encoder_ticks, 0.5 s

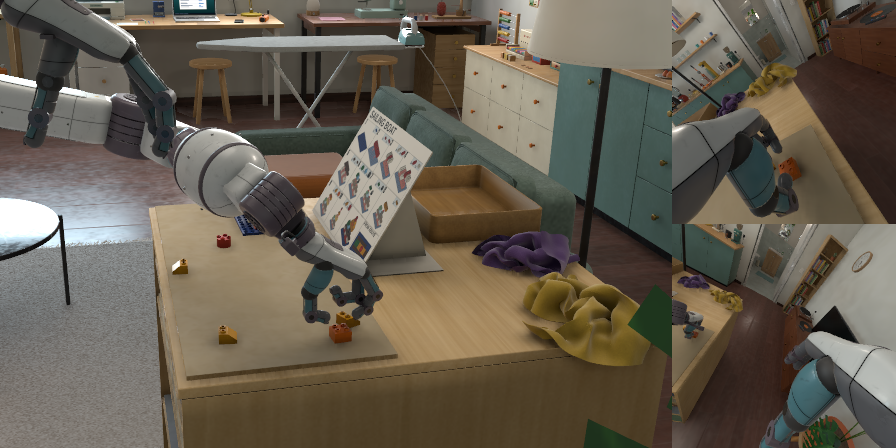R joints 107 66 -47 113 -102 101 -141, 632 -366 486, -1 0 -100, 100 0 -1, 119, tips 21 -14 152, 30 130 154, 6 130 155. L joints 96 24 -85 77 39 -76 79, 905 76 45, 1 1 -100, -94 -35 -1, 23, tips 24 -28 133, 25 -88 135, 9 -54 93. Torso joints 491. Base. Camera 909 -1314 736, -1 94 -35, 100 2 2
3271,2800,1515,3333,884,3192,448,119,21,-14,152,30,130,154,6,130,155,3137,2326,1085,2919,2497,1179,2943,23,24,-28,133,25,-88,135,9,-54,93,491,0,0,2048

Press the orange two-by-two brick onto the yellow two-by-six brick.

3270,2800,1515,3333,884,3192,448,119,21,-14,152,30,130,154,6,130,155,3125,2320,1072,2904,2487,1201,2953,22,24,-28,133,25,-88,135,9,-54,93,492,0,0,2048
